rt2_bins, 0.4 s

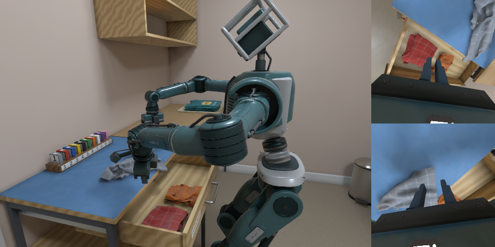R 554 -109 912, 2 4 -100, -63 -78 -4, 37. L 400 306 903, 19 -39 -90, 26 -87 43, 10. Base. Camera 56 956 1303, 27 -92 -27, -96 -28 -2

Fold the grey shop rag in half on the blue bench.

0 132 135 94 125 128 117 170 128 128 128 128 128 128 232 128 128 128
